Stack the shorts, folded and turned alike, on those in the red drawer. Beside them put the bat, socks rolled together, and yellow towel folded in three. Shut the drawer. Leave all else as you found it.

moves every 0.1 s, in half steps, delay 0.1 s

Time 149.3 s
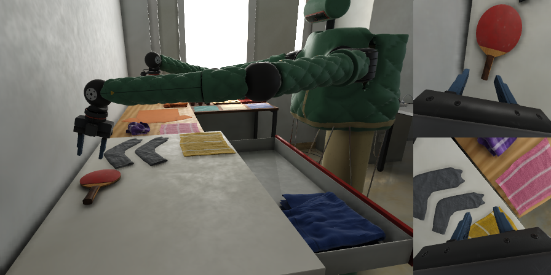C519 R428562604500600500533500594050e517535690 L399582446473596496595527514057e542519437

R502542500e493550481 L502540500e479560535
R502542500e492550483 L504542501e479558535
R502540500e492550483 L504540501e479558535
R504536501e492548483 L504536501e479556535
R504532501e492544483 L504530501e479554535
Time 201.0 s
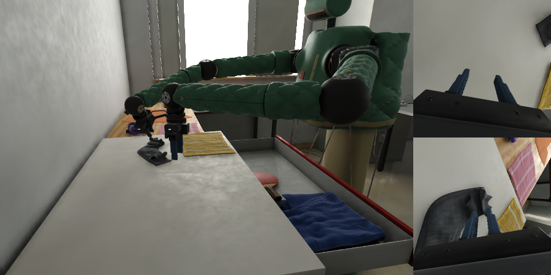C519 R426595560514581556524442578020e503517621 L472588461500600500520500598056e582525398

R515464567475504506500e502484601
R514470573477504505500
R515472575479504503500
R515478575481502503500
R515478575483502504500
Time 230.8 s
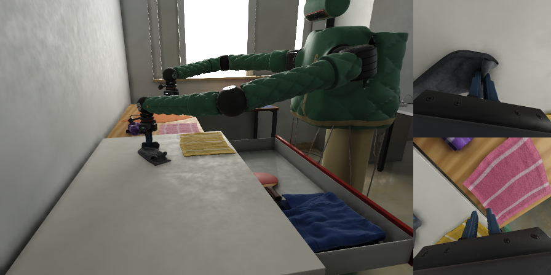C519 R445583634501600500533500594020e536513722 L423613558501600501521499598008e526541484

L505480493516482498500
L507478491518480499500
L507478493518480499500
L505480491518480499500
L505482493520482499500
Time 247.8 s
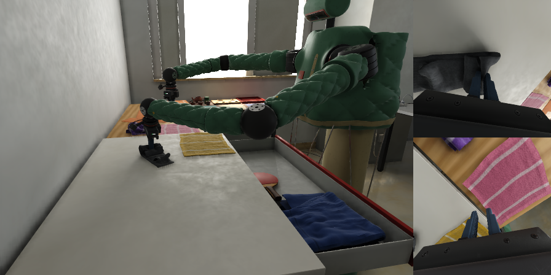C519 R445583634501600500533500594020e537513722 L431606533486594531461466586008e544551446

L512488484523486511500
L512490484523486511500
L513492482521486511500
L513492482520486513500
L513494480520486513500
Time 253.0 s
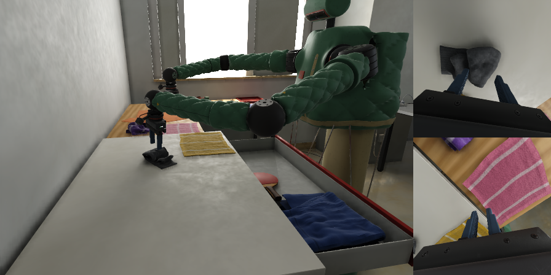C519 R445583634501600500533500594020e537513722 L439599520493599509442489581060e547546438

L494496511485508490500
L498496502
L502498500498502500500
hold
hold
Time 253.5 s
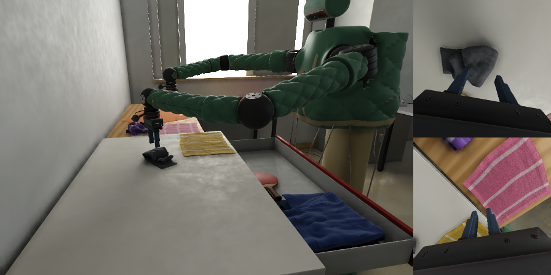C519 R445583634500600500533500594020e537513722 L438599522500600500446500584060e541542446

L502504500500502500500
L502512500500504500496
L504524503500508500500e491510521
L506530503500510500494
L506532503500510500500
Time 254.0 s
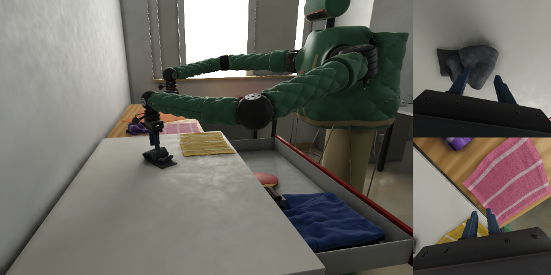C519 R445583634501600500533500594020e537513722 L438603523500600500450500586053e541543447

L506532501500510500500
L504524501500508500500
L504516503500506500500
L504508503
L504500501502502502500
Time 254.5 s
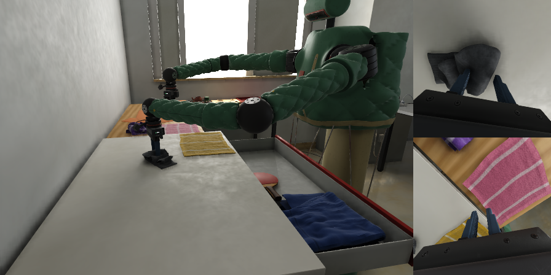C519 R445583634500600500533500594020e537513722 L439610524501600500456501590054e541546448

hold
L502498498500500500500
hold
hold
hold
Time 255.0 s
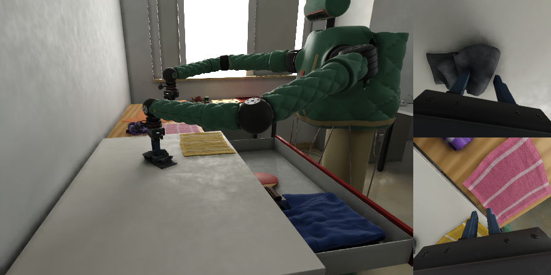C519 R445583634501600500533500594020e537513722 L439610524500600500456500590054e541547448

L502498498
L502500498
hold
L502500498
L502500498
hold
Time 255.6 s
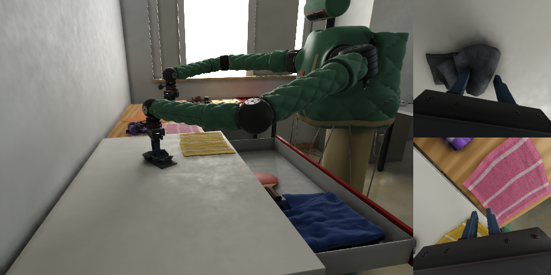C519 R445583634500600500533500594020e537513722 L439611523500600500456500590054e541547448

L502500500
L502502500
hold
hold
L504500499
hold
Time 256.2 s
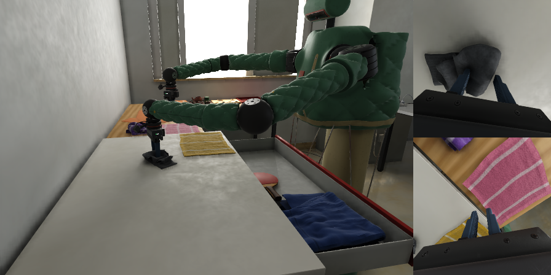C519 R445583634500600500533500594020e537513722 L438611524500600500456500590054e541547448

L502500498
L502500498
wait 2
L503500496502500500490
L505500495
L505500491500500500482
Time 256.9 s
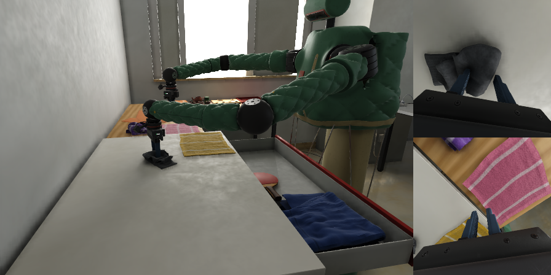C519 R445583634500600500533500594020e537513722 L439612523500600500456500590052e541548448

L507500491
L505500491500500500490
L506502489502500500490
L506502489502500500490
L506502489500500500490
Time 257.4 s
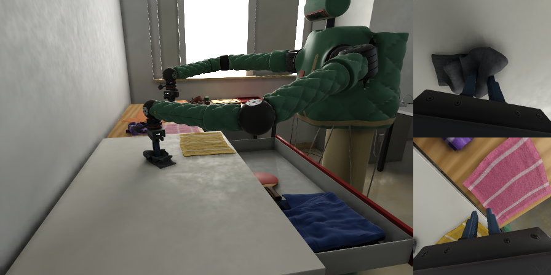C519 R445583634500600500533500594020e537513722 L440612522500600500457500590025e542548447

L508502489500500500492
L508502489
L506502489500500500494
L506502489500500500494
L507502491500500500495
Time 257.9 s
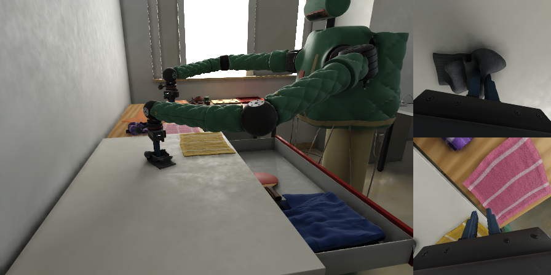C519 R445583634500600500533500594020e537513722 L440612520500600500457500590010e543548445

L505502495500498500495
L503502496498498500495
hold
L505502497500500500500
hold
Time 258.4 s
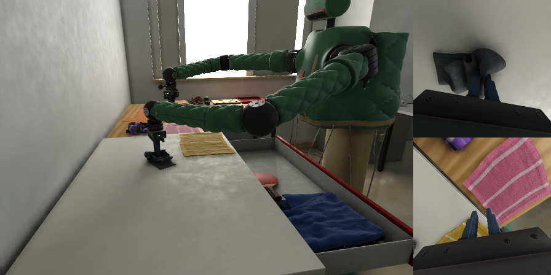C519 R445583634500600500533500594020e537513722 L441612519500600500457500590010e544548444

hold
hold
hold
L503496496504496503500
L505490495508492503500
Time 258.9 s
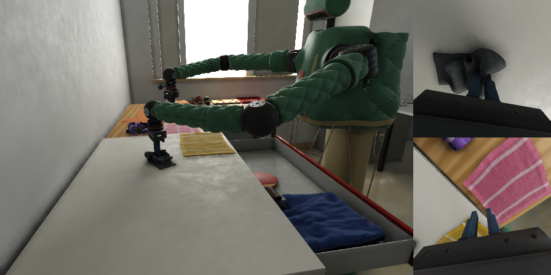C519 R445583634500600500533500594020e537513722 L441612519500600501456499590010e544548444

L507486491513486506500
L507480491517482510500
L507478493519482511500
L507480493520482513500
L507482491520482513500
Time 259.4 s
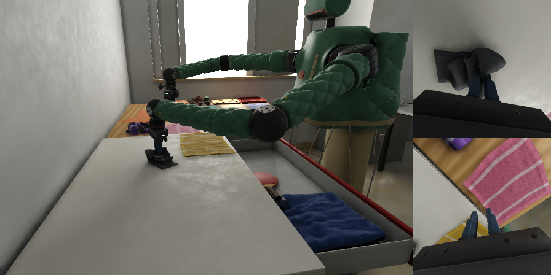C519 R445583634500600500533500594020e537513722 L442608518492599513446485583010e549551437

L510484489520484515500
L512486490520486515500
L512486488522488517500
L512488486522488517500e537520469
L512488488520488517500e539522471
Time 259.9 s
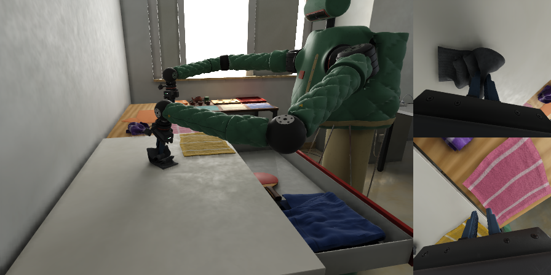C519 R445583634500600500533500594020e537513722 L444605515475593528439463570010e560556427

L514488488519488519500e540526473
L514490486519488519500
L514492484519488519500
L514496484519488519500
L514502484518486519500
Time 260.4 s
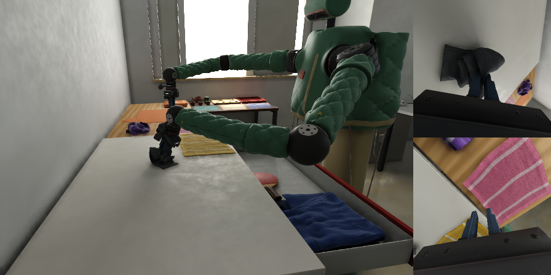C519 R445583634500600500533500594020e537513722 L447603511457582539440442556010e573561417

L516508484518486519500
L516510484515488520500
L516514484515488520500
L514516484516488518500
L514518486514488518500
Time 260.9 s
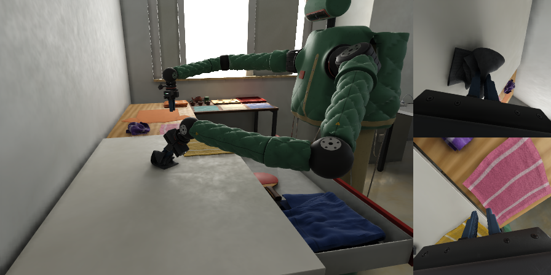C519 R445583634500600500533500594020e537513722 L451606507440567544446426540009e587569410

L512512488510490516500
L509508491506492511500
L505504495505496505500
hold
L502498500
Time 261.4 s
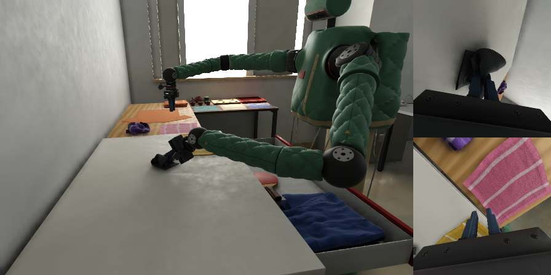C519 R445583634500600500533500594020e536513722 L453609505431558544451418531009e595575409

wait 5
L505498497
L509498493
L511498492
L509496493
L507496497
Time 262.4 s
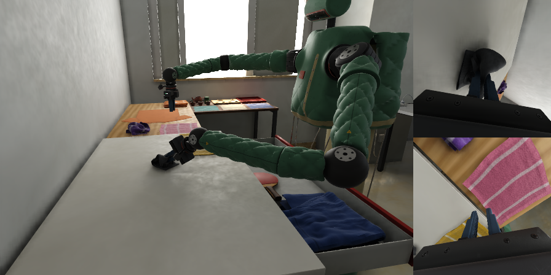C519 R445583634501600500533500594020e536513722 L454609504431558544451418531009e596575408

L504498499
hold
hold
L502498498500498500513
hold
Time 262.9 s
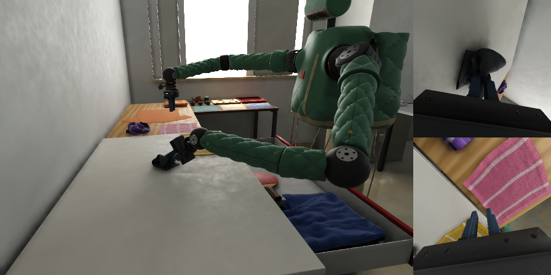C519 R445583634501600500533500594020e536513722 L455609504431558544451418531009e597575408

hold
hold
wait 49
L509498495
L516496490e501492494
L523494483
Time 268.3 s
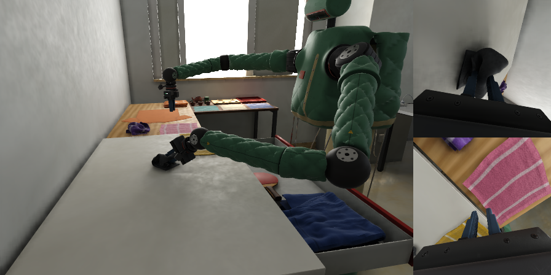C519 R445583634501600500533500594020e536513722 L455609503431558543451418531022e598575407

L529490480500502500521
L526482486498502498500
L516472490495502493540
L507468497490504484539
L502468500485506478539
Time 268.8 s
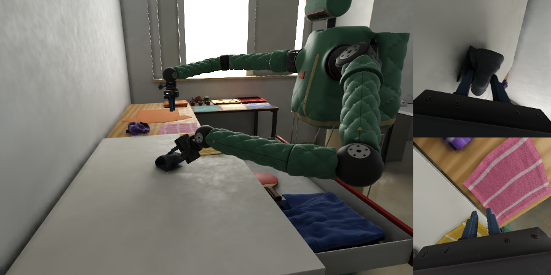C519 R446583634500600500533499594020e537513722 L461606499433560543450420533050e601570403

L502470502482508473500
L501476504480508471512
L501480504480506473500
L500482502480504473500
L498488502482504473500
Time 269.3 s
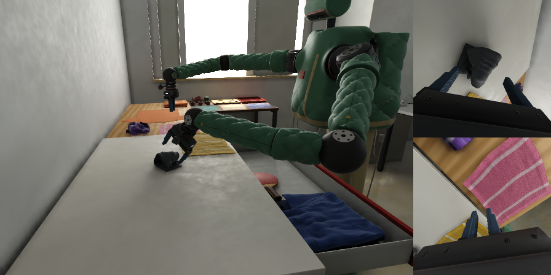C519 R445583634501600500533499594020e536513722 L460600500451580535436440547100e589561405

L494490501482504473500e432472537
L493490503480504473500
L490488503479504475500
L490492503479504475500
L488492502478502473500
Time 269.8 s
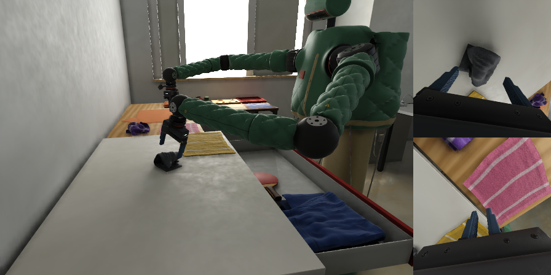C519 R445583634500600500533499594020e537513722 L458598501474594521426467559100e573553412

L486492502478502473500
L485494504479502475500
L488496502482500481500
L490496501486500486500
L496496497491500493500
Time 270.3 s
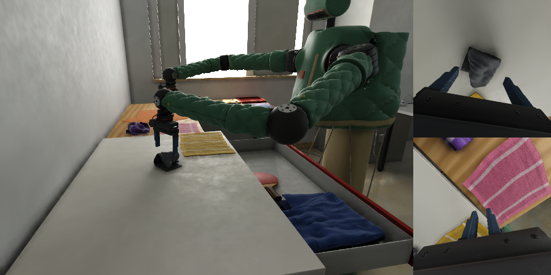C519 R445583634501600500533500594020e537513722 L454597502497600503423495563100e558547424

L500496498
L502496498500500500500
hold
L502498498
L504504499500506500500
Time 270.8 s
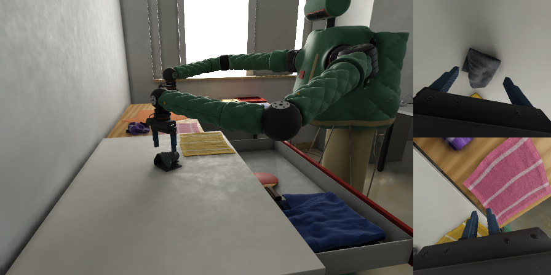C519 R445583634500600500533500594020e537513722 L453597502500600499423501564100e556546427

L507510497500512500504
L507520495500518500500
L507528495502524500507
L507532495502522500500
L507534495500516500500e497512510
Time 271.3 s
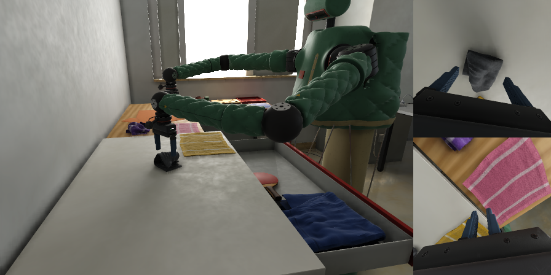C519 R445583634501600500533500594020e537513722 L454601501501600500432501573100e557548426

L505534497500510500500e494512511
L502532498
L502534498
L502534498
L504530499
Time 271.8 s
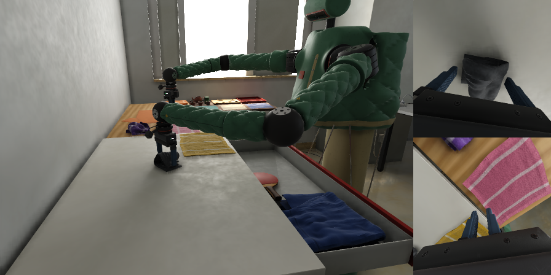C519 R445583634501600500533500594020e537513722 L455611501501600500438501578107e558551427

L504520499
L502508498
hold
hold
L502496500500500502491
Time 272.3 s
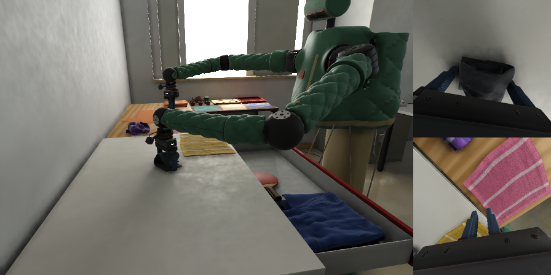C519 R445583634500600500533500594020e537513722 L455616500501600500438501578107e558553427

hold
hold
hold
hold
hold
hold
hold
hold
L502498498
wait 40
L502496498500500500490
hold
hold
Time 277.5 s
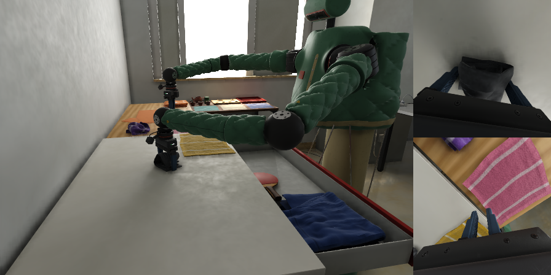C519 R445583634501600500533500594020e537513722 L455616501500600500438500578098e558553427

hold
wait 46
L502498498500500500490
hold
hold
hold
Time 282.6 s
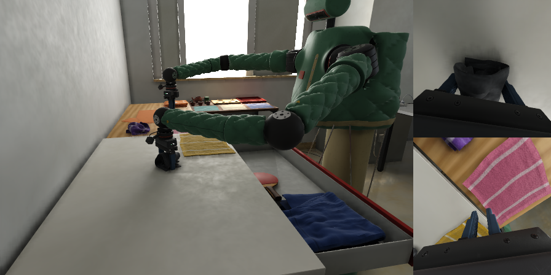C519 R445583634501600500533500594020e537513722 L455616500500600500438500578078e558553427

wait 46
L502496498500500500490
hold
hold
L502498500500500500497
hold
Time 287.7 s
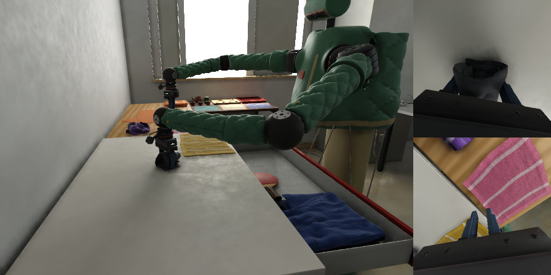C519 R445583634500600500533500594020e537513722 L455616500500600499438501578066e558553427

L502496498
L502496498500500500490
L502496498500500500490
hold
hold
L502498498502500500490
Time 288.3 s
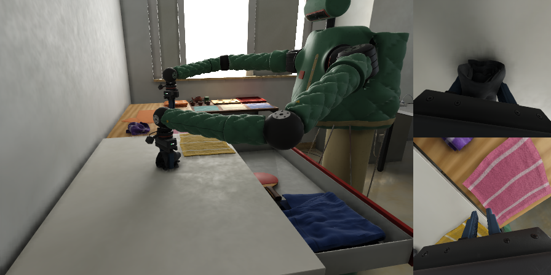C519 R445583634500600500533500594020e537513722 L455616501501600499438501578056e558553427

L502498498502500500490
hold
L502496498500500500490
L502496498500500500490
hold
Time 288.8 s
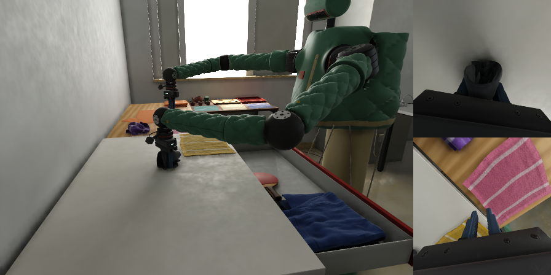C519 R445583634500600500533500594020e537513722 L455616500501600500438500578037e558553427

L502498500500500502490
hold
hold
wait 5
R502494498 L502496498
R502484498e488490486 L502486498e488488512
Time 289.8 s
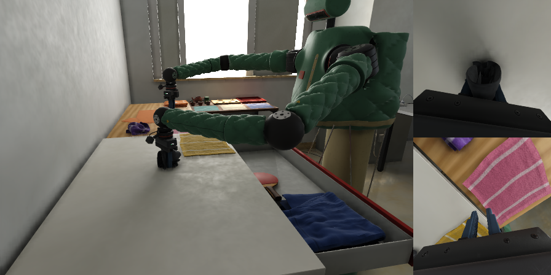C519 R445583634501600500533500594020e537513722 L455616501500600500438500578028e558553427

R502468498e488474486 L502470498e488472512
R502452498e488466486 L502452498e490464515
R504444499e488462486 L504444499e490460515
R504446499e488460486 L502444498e490458515
R502446498e486458486 L502446498e488458514
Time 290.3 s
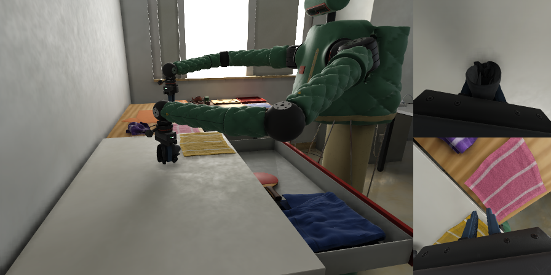C519 R445575634501600500533500594020e537505722 L455607501500600500438500578028e558545427

R502454498e486462484 L502454498e488462514
R502458498e486468484 L502460498e490466515
R502460498e486468486 L502460498e490464517
R502466498e486466484 L502466498e490464517
R502478498e486480484 L502480498
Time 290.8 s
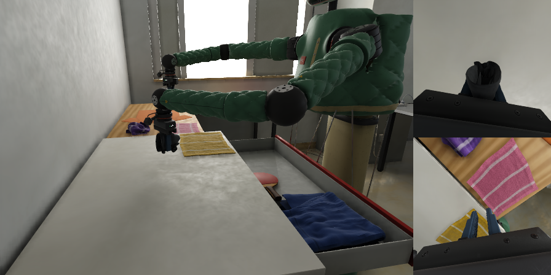C519 R445563634501600500533499594020e537493722 L455595501500600500438500578028e558533427

hold
hold
R502496498
hold
hold
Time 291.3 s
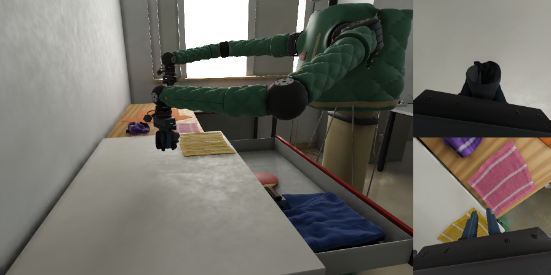C519 R445561634501600500533500594020e537490722 L455594501500600500438500578028e558530427

hold
hold
L510496497
L519496497
L529498496500502500500
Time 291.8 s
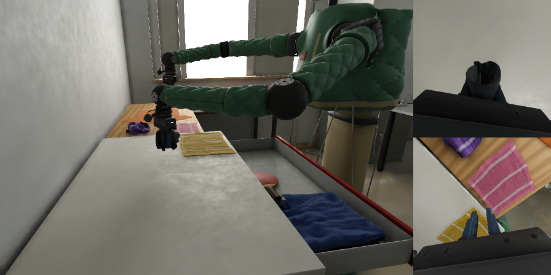C519 R445561634500600500533500594020e537490722 L455593501500600500438500578028e559530426

L539498498500504500500
L549498497500504500500
L557498494500504498500
L566498493500506498500
L574498494502508500500
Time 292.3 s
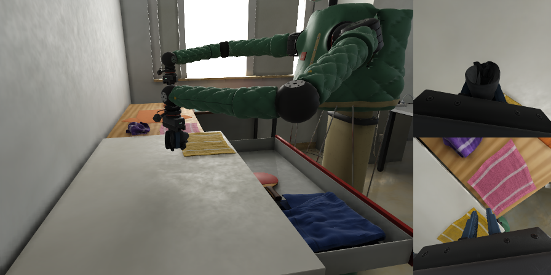C519 R445561634500600500533500594020e537490722 L466594500500600499440501580028e565531420

L579500495502508500500e535502469
L580502493500506500500e533500470
L578500495500506500500e532502474
L577504497500508498500e532502476
L578504495500508498500e534504477
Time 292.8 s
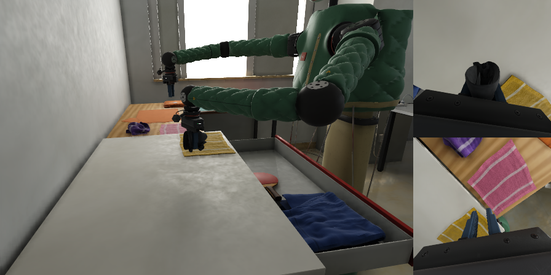C519 R445561634500600500533500594020e537490722 L486594499500600500445500584028e576531410

L578504495500506498500e536506477
L578502495500506500500e536504477
L577502497500508500500e535504479
L577504497500508498500e535502479
L577506497502508498500e533498481
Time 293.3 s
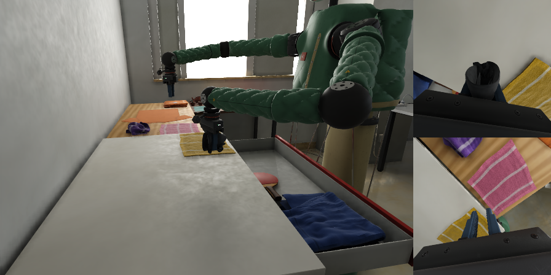C519 R445561634501600500533500594020e537490722 L506596498500600499451500587028e588530402

L579506497500508500500
L579506499500508500500
L575508499500506500500
L577512497500506498500
L577514497500508498500
